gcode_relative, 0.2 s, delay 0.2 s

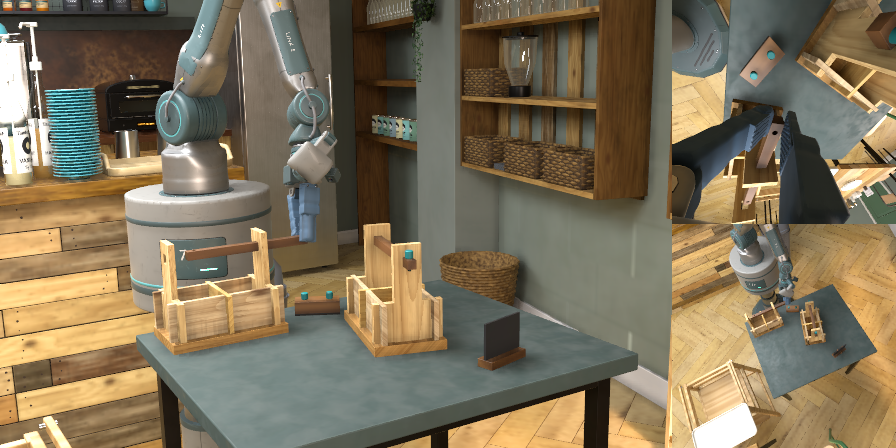R 378 250 166, 32 -6 -95, 86 43 26, 15. Base. Camera 1869 232 481, -98 5 -19, 6 100 -3

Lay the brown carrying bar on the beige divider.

G91 G1 X1.2 Y-1.8 Z-0.2 A0.0 B0.0 C0.0 S6.8
